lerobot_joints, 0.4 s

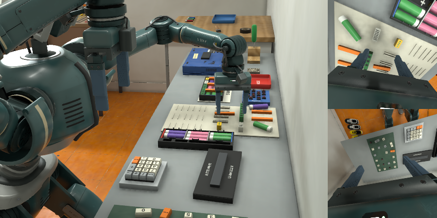R joints 160 52 -117 102 -44 112 -131, 319 -264 327, 0 0 -100, 0 100 0, 110. L joints 109 52 -109 90 -78 87 -46, 499 302 58, -1 -1 -100, -99 -15 1, 72. Torso joints 264. Base. Camera 564 -907 577, -21 89 -39, 98 22 -4
{"right_j1.pos": 160.0, "right_j2.pos": 51.7, "right_j3.pos": -117.0, "right_j4.pos": 101.7, "right_j5.pos": -43.6, "right_j6.pos": 111.9, "right_j7.pos": -131.0, "right_grip.pos": 100, "left_j1.pos": 109.0, "left_j2.pos": 52.3, "left_j3.pos": -108.6, "left_j4.pos": 90.2, "left_j5.pos": -77.7, "left_j6.pos": 86.6, "left_j7.pos": -45.6, "left_grip.pos": 65, "t1.pos": 264.0, "forward.pos": 0.0, "left.pos": 0.0, "turn_left.pos": 0.0}

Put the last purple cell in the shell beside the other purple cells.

{"right_j1.pos": 160.0, "right_j2.pos": 51.7, "right_j3.pos": -117.0, "right_j4.pos": 101.6, "right_j5.pos": -43.5, "right_j6.pos": 112.0, "right_j7.pos": -131.1, "right_grip.pos": 100, "left_j1.pos": 105.4, "left_j2.pos": 48.1, "left_j3.pos": -108.6, "left_j4.pos": 63.4, "left_j5.pos": -77.5, "left_j6.pos": 88.6, "left_j7.pos": -62.4, "left_grip.pos": 65, "t1.pos": 263.3, "forward.pos": -0.2, "left.pos": 0.2, "turn_left.pos": 0.0}
